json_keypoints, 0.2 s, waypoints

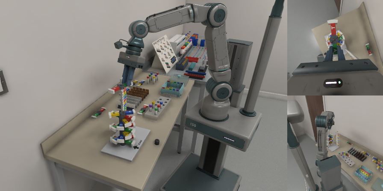R 499 -264 1129, 34 -2 -94, -4 -100 0, 14. Base. Camera 1112 292 1491, -71 -54 -46, -61 79 2
{"arm": {"points": [458.2, -262.5, 1242.0, 499.9, -247.4, 1129.2, 498.5, -281.3, 1129.3]}, "base": [0.0, 0.0, 0.000]}

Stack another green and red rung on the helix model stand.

{"arm": {"points": [457.7, -259.5, 1239.0, 498.8, -253.6, 1126.0, 498.0, -273.6, 1126.4]}}
